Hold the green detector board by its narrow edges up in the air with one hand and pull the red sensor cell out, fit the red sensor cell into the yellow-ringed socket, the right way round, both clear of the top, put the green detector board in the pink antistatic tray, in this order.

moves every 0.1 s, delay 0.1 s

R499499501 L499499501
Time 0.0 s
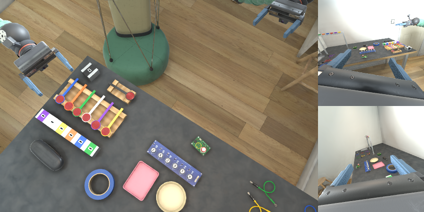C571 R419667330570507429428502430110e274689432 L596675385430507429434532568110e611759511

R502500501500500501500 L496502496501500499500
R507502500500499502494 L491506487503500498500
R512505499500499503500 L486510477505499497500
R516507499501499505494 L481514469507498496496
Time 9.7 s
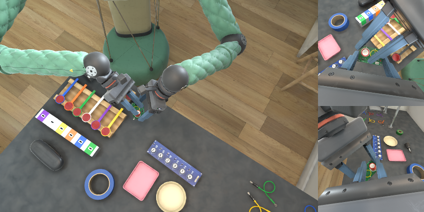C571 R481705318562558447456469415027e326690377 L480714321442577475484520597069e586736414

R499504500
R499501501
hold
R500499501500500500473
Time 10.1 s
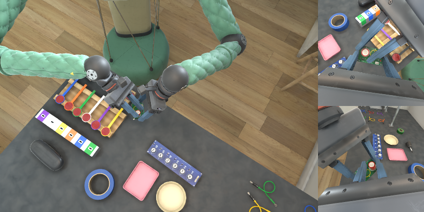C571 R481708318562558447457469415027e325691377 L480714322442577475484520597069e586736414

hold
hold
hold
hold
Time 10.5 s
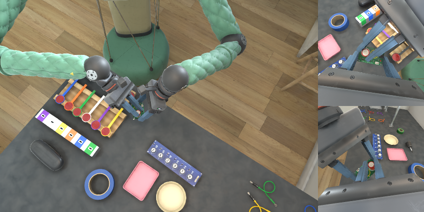C571 R481708317562558447456469415019e325691377 L480714322442577475484520597069e586736414

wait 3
R501498501
hold
hold
R501499502
hold
hold
R501497502
R502495502499499500500
R503493503
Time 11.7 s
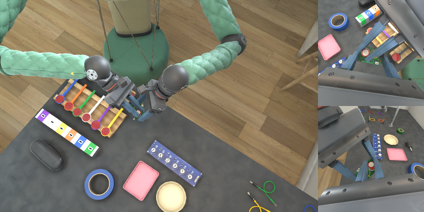C571 R481708317562558447456469415019e326691377 L480714322442577475484520597069e586736414

R503491503
R503490504e504503498
R502491504500500499500
R500497506
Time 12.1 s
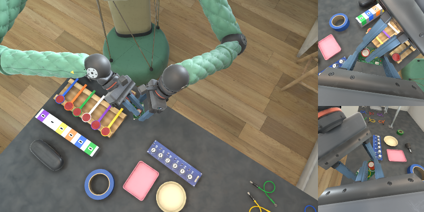C571 R482705318562557447457468415019e326690376 L480714322442577475484520597069e586736414

R499499509
R498502512
R498503512
R498503511
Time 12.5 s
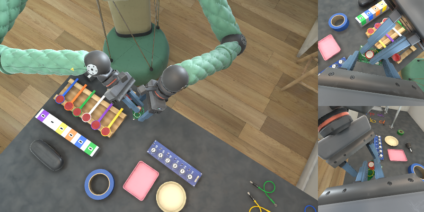C571 R481705321562557447457469415019e326691377 L480714321442577475484520597069e586736414

R498502508
R499501505
hold
hold
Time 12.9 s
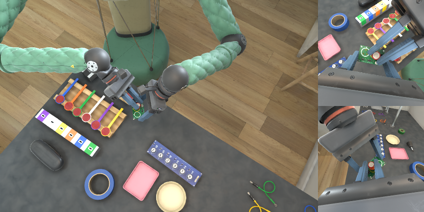C571 R481707324562557447457469415019e324692378 L480714321442577475484520597069e586736414

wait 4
R499499500501500500500
R498499499503500500500
R498500500
R499502500
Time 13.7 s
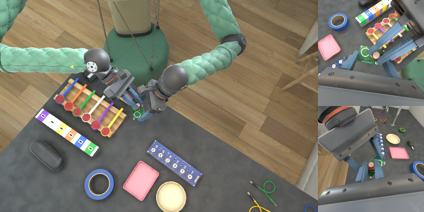C571 R480707324562558448457471415019e324692378 L480714321442577475484520597069e586736414

R499504500
R499505499
R498507499
R498508499500500500500
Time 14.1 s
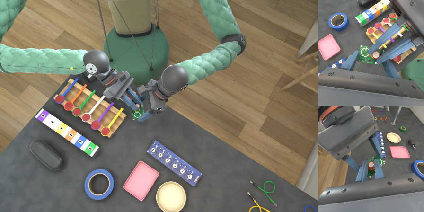C571 R480709324563559449457471415019e324692378 L480715321442577475484520597069e586736414

R498508498
R498508498
hold
hold
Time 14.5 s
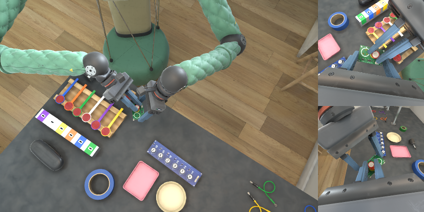C571 R479711323563558449457472414019e323693379 L479716321442578475484520597069e586737414

hold
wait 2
R500500500
R501496501
R502494502
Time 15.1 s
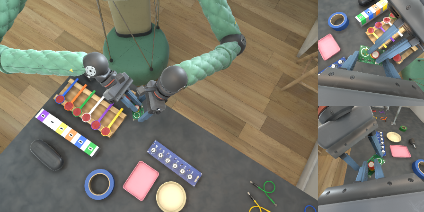C571 R479710323563558449457472414019e323693379 L479715321442578475484520597069e586737414

R502494502
hold
hold
hold
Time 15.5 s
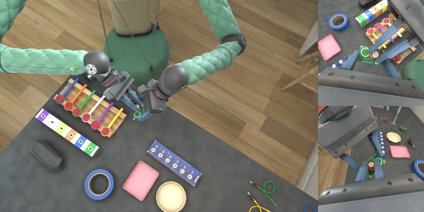C571 R480709323563559449457471415019e324692378 L480714321441577475484520597069e586736414

hold
hold
R500497501500500500510
R500497501500500500508
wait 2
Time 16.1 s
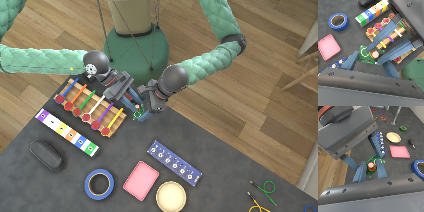C571 R480709323562559449457472415027e324692378 L480714322442577475484520597069e586736414

R499495503
R498488507
R494479512
R488473518
